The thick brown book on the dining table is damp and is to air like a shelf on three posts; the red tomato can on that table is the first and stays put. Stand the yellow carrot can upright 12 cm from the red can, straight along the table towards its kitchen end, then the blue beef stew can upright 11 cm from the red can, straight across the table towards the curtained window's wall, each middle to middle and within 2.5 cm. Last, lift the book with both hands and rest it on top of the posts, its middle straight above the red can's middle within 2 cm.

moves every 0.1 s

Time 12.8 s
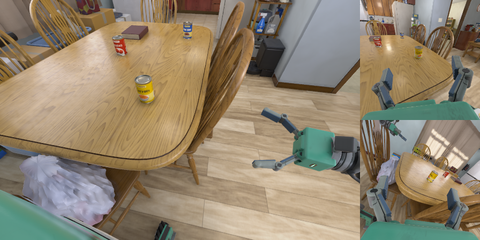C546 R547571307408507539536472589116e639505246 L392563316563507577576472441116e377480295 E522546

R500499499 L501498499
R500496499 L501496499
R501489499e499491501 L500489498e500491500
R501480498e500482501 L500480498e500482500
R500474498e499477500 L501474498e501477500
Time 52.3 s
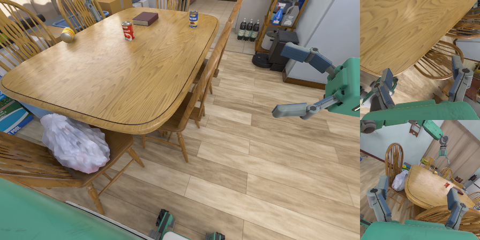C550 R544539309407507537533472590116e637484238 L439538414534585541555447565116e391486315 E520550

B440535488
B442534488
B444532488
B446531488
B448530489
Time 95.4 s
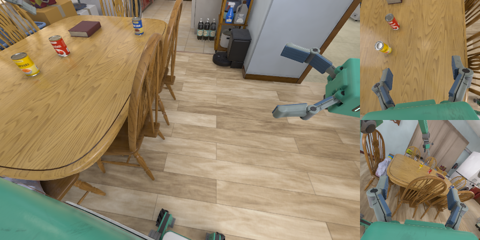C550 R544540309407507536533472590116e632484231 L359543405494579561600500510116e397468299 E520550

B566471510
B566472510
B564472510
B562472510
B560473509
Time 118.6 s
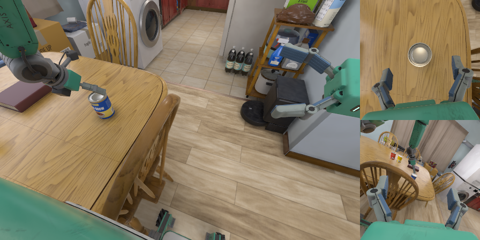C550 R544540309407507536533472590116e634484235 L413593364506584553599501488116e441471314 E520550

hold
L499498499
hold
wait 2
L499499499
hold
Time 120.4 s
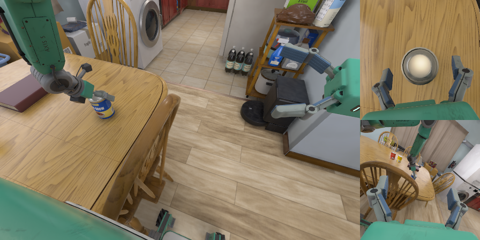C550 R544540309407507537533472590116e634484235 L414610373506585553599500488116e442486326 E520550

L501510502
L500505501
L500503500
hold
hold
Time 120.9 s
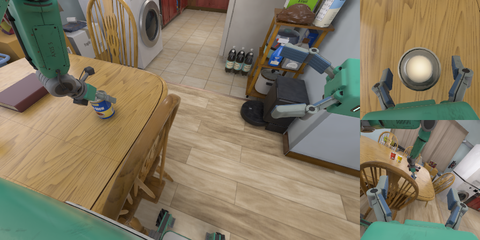C550 R544540309407507536533472590116e634484235 L414613373506584553599500488116e443490329 E520550

L500498499501501500460
L500498499500500500460
L500499499500500500460
hold
hold
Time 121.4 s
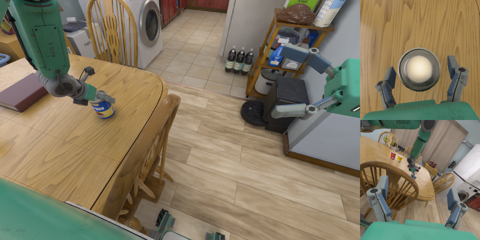C550 R544540309407507536533472590116e634484235 L414613373506584554599500488094e443490329 E520550

L500498499500500500460
L500498498500500500460
L500498499500500500460
L500498499500500500460
L500498499500500500490
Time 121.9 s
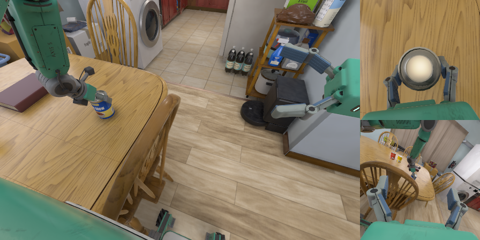C550 R544540309407507536533472590116e634484235 L414613373506584553599500488074e443490329 E520550

L500498499500500500490
L500498499500500500490
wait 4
L500495499
L500490499
L500481499
L499474498e498480487
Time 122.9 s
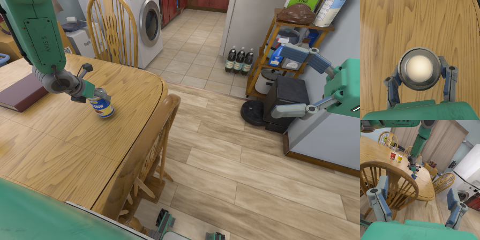C550 R544540309407507536533472590116e635484235 L414609373506585553599500488074e442487326 E520550

L495470497501499500500
L488470498501497500500
L476477497500495500500
L464485497500493500500
L453491496500491500500
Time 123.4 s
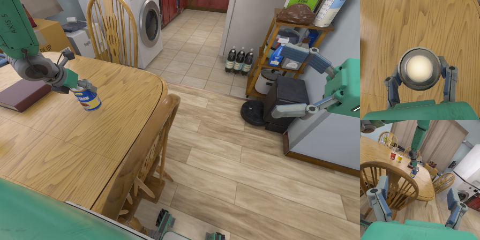C550 R544540309407507536533472590116e634484235 L401598372502584554600500496074e434477320 E520550

L447495496500489500500
L444496496501488500500
L444496495501489500500
L445495495500489500500
L444495495500488501500e466506496
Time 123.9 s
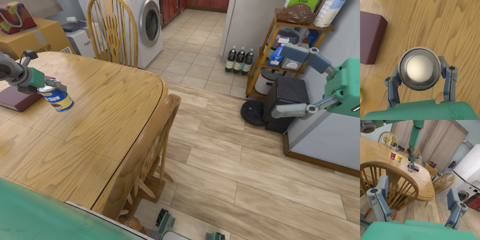C550 R544540309407507536533472590116e635484235 L374598371492585553599500515074e413477318 E520550

L445495495500489501500e468507495
L446495495500489500500
L446495495501489500500
L445495495501490501500
L445495495500491501500e470514493
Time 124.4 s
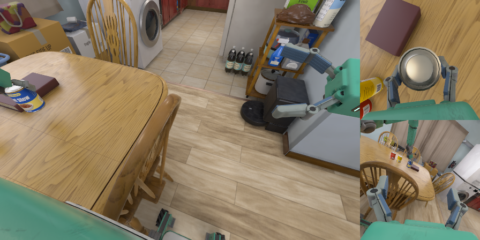C550 R544540309407507537533472590116e635484235 L341597369481585550593500536074e393481312 E520550

L446495495500491501500e478518500
L446495495501492501500e485522508
L445496495501493500500
L445496495500493500500
L446496495500493501500
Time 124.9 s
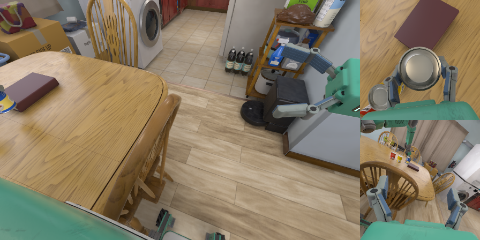C550 R544540309407507537533472590116e636484235 L310597366474585546587499549074e384493315 E520550

L446496495500493501500
L445496495501493501500
L445496495501493501500
L447496494501493501500
L450495490500493501500
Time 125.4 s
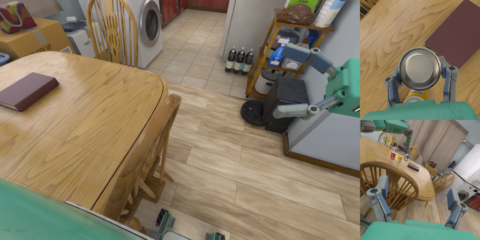C550 R544540309407507537533472590116e636484235 L281597364468585542580500560074e372513315 E520550

L456495485501493501500
L465495477501493501500
L473495469501493501500
L481495463501493501500
L486496459501494500500e493501491
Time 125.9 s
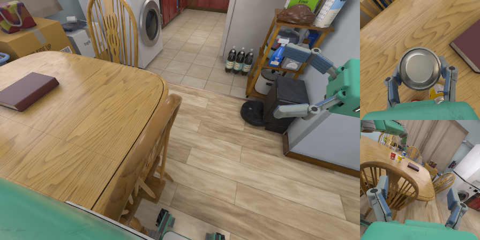C550 R545539309407507536533472590116e636484235 L264597349463584539572500570074e362522307 E520550

L489499459500494500500e493501492
L491502460499494501500
L493505464500495501500
L495508465500495500500
L497510467500495500500
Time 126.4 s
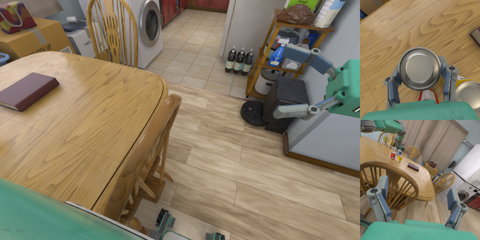C550 R545540309407507536533472590116e636484235 L259602330459584534564500577074e359521302 E520550

L498511469500496500500
L498509472500496500500
L499507476500497500500
L500504483500498500500
L500501488500498500500
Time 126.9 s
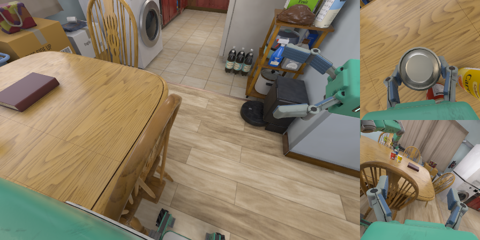C550 R545540309407507536533472590116e636484235 L257608318457585532560500580074e357522299 E520550

L501498494
hold
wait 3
L502495498
L503495498
L503495498
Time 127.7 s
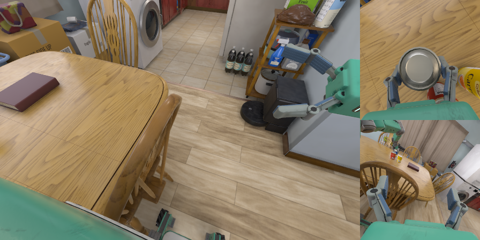C550 R545540309407507536533472590116e636484235 L257608317457585531559500581074e357522299 E520550

hold
L502496498
hold
hold
L502498498
L502500498
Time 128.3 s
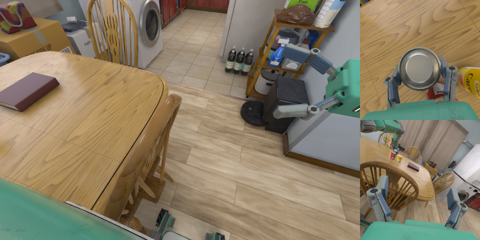C550 R545540309407507536533472590116e636484235 L258609317457585531559500581074e357522299 E520550

L501503498
L501505499
L501505499
L502503499
L502501498
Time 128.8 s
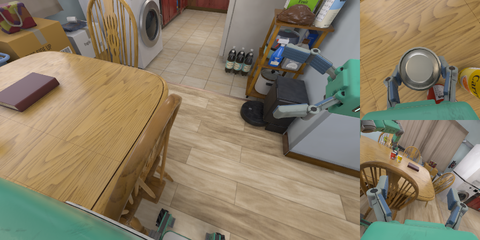C550 R545540309407507536533472590116e636484235 L258613317457585531559500581074e355524297 E520550

L502501498500500500525
hold
hold
hold
hold
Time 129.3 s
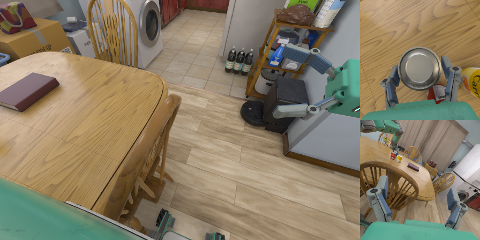C550 R545540309407507536533472590116e636484235 L257613318457584531559500581087e355525297 E520550

hold
hold
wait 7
L501495498
L502490497
L505483496
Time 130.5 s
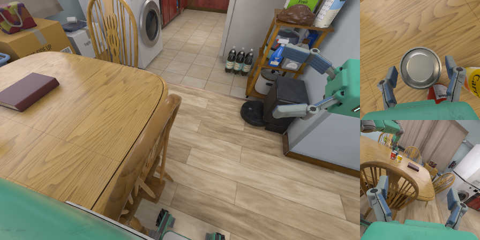C550 R545540309407507536533472590116e636484235 L258612317457585531559500581099e355524298 E520550

L506475495
L507466495
L508460495500500500496
L509460501500501501500
L509464509501502501500e515485512
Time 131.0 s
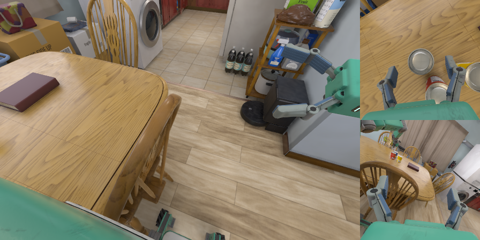C550 R545540309407507537533472590116e636484235 L261595316456584532560500580099e361512303 E520550

L510474522501503501500
L512484533501505502500
L513492542502506502500
L514496546502506502500
L516498547503507503500
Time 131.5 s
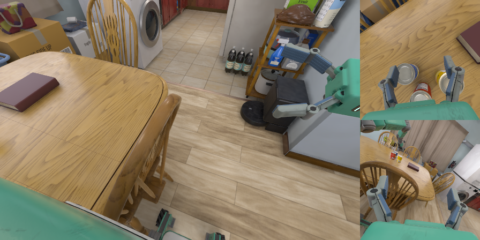C550 R544540309407507537533472590116e636484235 L267587335457582538566500575095e368508309 E520550

L518500547503507503500
L520501546503506502500e511506513
L521503545503506502500e511508514
L522507544503506502500
L523509543503506502500
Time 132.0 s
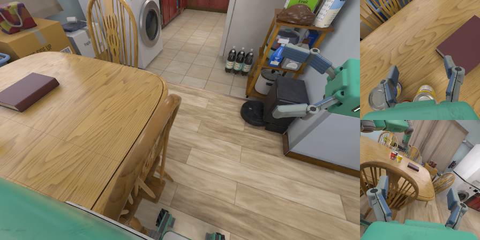C550 R544540309407507537533472590116e635484235 L277590361458578547575500566095e374510315 E520550

L524513541502506502500
L525515539502506502500
L525516539503506502500e506517510
L526516538503506502500e506519511
L528515538503506501500e508518510
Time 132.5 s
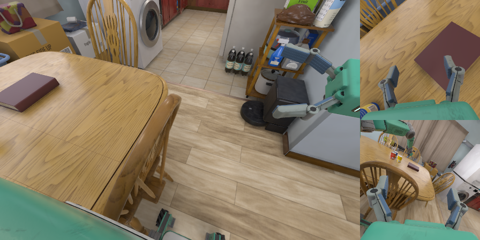C550 R544540309407507537533472590116e635484235 L289598381460575553581501559095e377516321 E520550

L529513537503506501500e508518510
L527509533503506501500e508517509
L524506527503505501500e508514508
L518503519502503501500
L512500511501502501500
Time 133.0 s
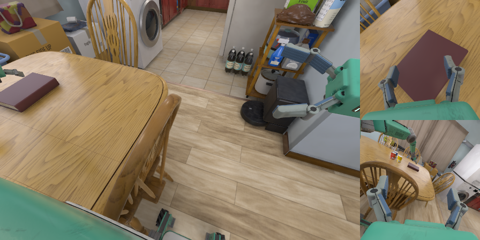C550 R544540309407507537533472590116e635484235 L302605400464571561586500551095e382522325 E520550

L506499503
L502498499
L501498498
hold
hold
L500500498
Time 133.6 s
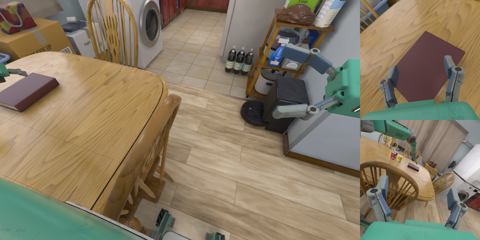C550 R544540309407507536533472590116e635484235 L304606402465571561587501550095e382523326 E520550

L500503498
L499507499
L499511500
L498516500501501500500
L498518500
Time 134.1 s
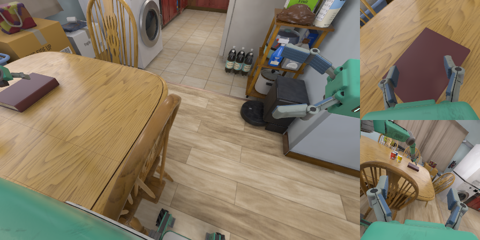C550 R544540309407507536533472590116e635484235 L303612403465571562587500549095e380530325 E520550

L498517499
L499513500
L500508500
L500504499
L501501498500500499500
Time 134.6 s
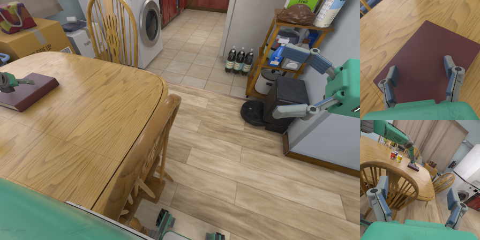C550 R544540309407507536533472590116e635484235 L302620404465570562587500549095e379539324 E520550

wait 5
L501497497
hold
hold
hold
L502498498
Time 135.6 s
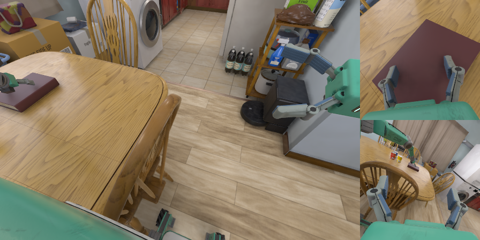C550 R544540309407507536533472590116e635484235 L302620404466571562587499549095e379539324 E520550

L502501498
L501504498
L501504497
L501504497
L501506497
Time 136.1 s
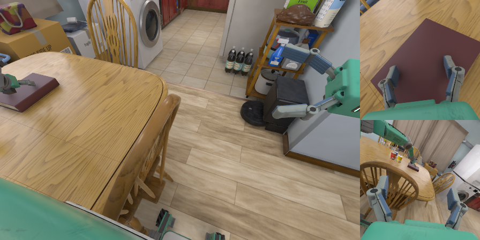C550 R544540309407507536533472590116e635484235 L301621404465570562587500549095e378541325 E520550

L501508497
L501509497
L503510497
L506510496499500499497
L513511495499500499496
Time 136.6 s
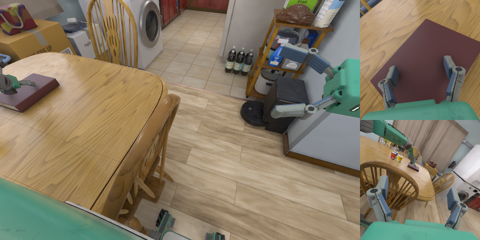C550 R544540309407507536533472590116e634484236 L301621405464569563587500549096e377542325 E520550

L523511493499500498507
L534511491
L542511491
L546511491498502497490
L547510492498502497497
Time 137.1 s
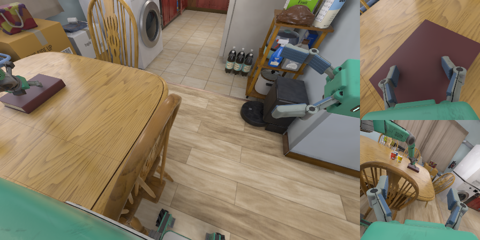C550 R544540310407507537533472590116e635484236 L312621403463568563586501550094e382527327 E520550

L546510492
L544510492
L541511492498501497508
L539511492
L534511492499500497500
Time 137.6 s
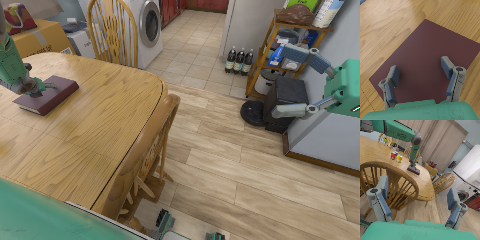C550 R544540309407507536533472590116e634484236 L334621400464569563587501549093e401521336 E520550

L530512494
L523512495
L515512496
L507512497
L502512498
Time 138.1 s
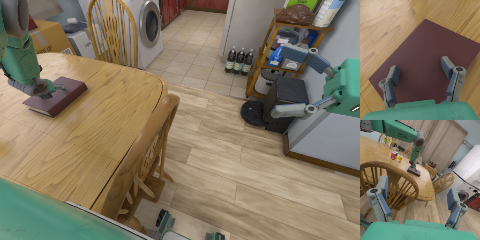C550 R544540309407507536533472590116e633484237 L344621398464569563587501549093e410519339 E520550

hold
hold
L500505500499500499520
L501507499499500497497
L501504499497501496500
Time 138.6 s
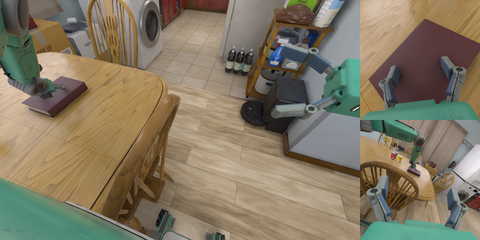C550 R544540309407507537533472590116e634484236 L345621398464570562587501549093e410518338 E520550

L501502500495502496500
L502500502493503495490
L500497502491504494492
L501496504491505494500
L501500506491505495500
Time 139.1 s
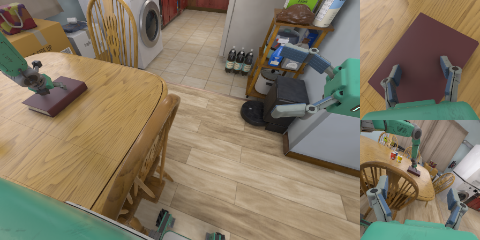C550 R544540309407507536533472590116e634484236 L345621399474581553590500544085e390510328 E520550

L500499506494504496500
R499499500 L499500499500500500500
L501499496
L505498497
hold
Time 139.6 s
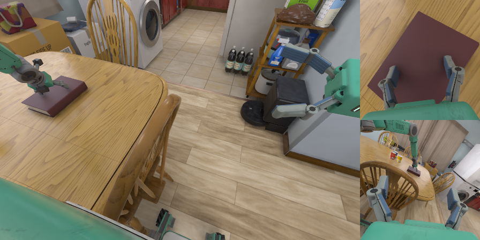C550 R544540309407507537533472590116e635484235 L346621399476583550591500542095e382510322 E520550

hold
L501497498499501499500e486505492
L502496501497502499500e470510480
L501493503494504498500e458520471
L500491504493505497500e463525474
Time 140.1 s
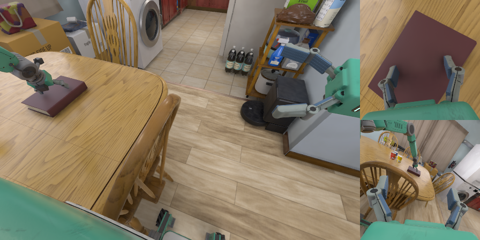C550 R544540309407507536533472590116e635484235 L346621400478585548592501540095e371514315 E520550

L500494503493504496500e478524486
L501498502494504497500e491519496
L501501500
L501502499
L501500498500500500500
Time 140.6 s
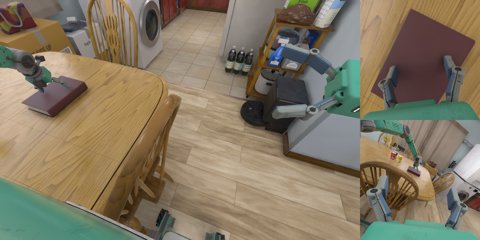C550 R544540309407507537533472590116e635484235 L346621402486590540594500534095e366522311 E520550

hold
hold
L501498498
L501500498
L501503499
L501504499
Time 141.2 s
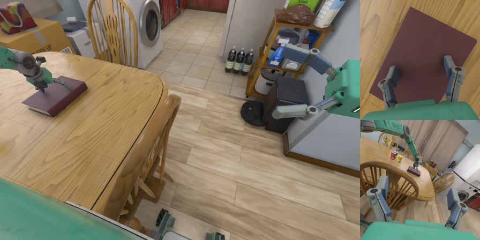C550 R544540309407507537533472590116e635484235 L346622402486591540594500534095e366522312 E520550

L501506499
L501508499
L501509498500500500497
L500511498
L501511498
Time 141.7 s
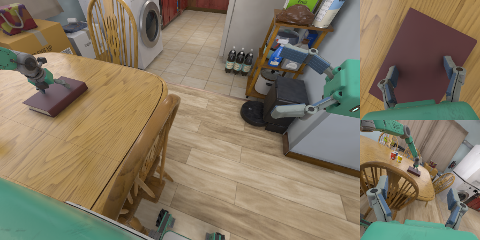C550 R544540309407507536533472590116e634484237 L346622403485590541594500534097e366523314 E520550

L504512497499500499500
L510513497499499499500
L521513495499498499500
L533513492499497498500
L544512490498496497500
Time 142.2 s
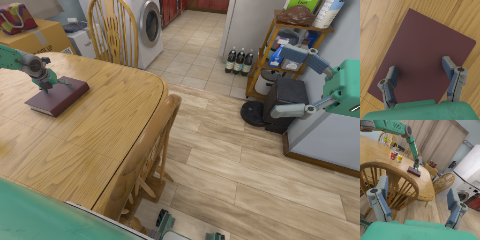C550 R544540310407507536533472590116e635484237 L352622403482589541593502536096e371519317 E520550

L549512489498495497493
L549511489499495497496
L544511488499495497500
L543512488499495497500
L543513489500495497497
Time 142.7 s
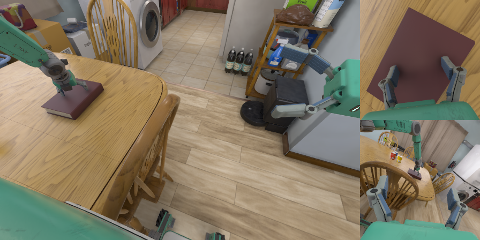C550 R544540310407507536533472590116e634484237 L374622399479590539590502543094e393505328 E520550

L543513490500495497500
L542513491500495497500
L542513491500495497506
L541513491500495497500
L538513492500496497500
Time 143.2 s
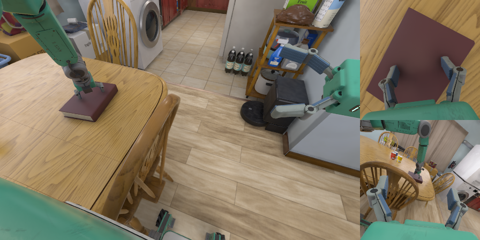C550 R544540310407507536533472590116e634484237 L395622395476590537586502551093e425501336 E520550

L531513493500497497500
L523513494500498497500
L512512496
L505512498
hold
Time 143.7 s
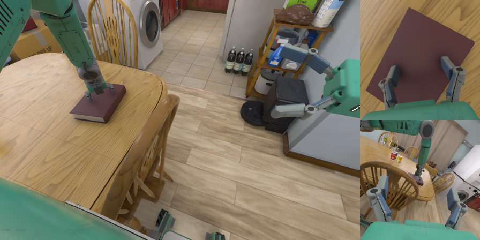C550 R544540309407507536533472590116e634484237 L405622394475590536585502553093e437501336 E520550

hold
L501512499500499497500
hold
hold
B500499500
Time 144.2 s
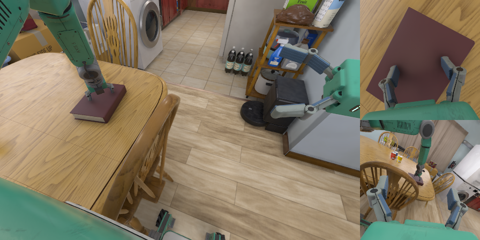C550 R544540309407507536533472590116e634484237 L405622394475590536585502553093e437501336 E520550

B497491500
B493476500
B489461499
B487452499
B486451499
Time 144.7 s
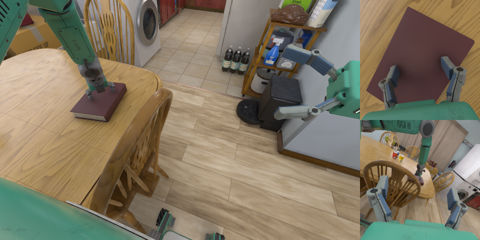C550 R546540309407507537533472590116e638484234 L408622393475590536584502554093e442499334 E520550

B488459499
B492474499
L494513500499500497490
L494513500499500497490 B495503500
L493513500499500497490 B488504501
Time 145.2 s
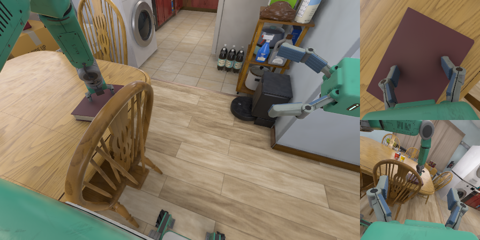C550 R542540310407506536533472590116e630484238 L404622394476590536584501554093e433501336 E520550

L491512499499499498497 B478501503
B469499504
L491514491498499502500 B461499505
R500498496 L503496496500501500500 B512500499
R499499499
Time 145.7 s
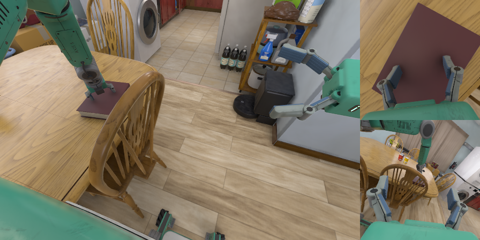C549 R543539310407507537533470590116e635485242 L408620396480590539584495553092e437501340 E520550

hold
hold
hold
L496499496
hold
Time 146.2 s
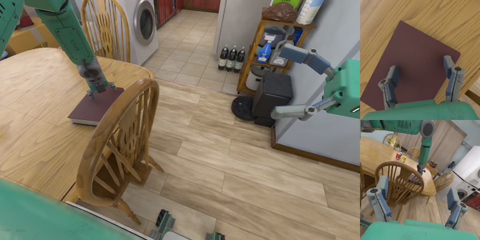C550 R543540309407507537533471590116e634484237 L408621395479590538585497553094e436499335 E520550

L501502503
hold
hold
L500498499500500500500 B500500500
hold
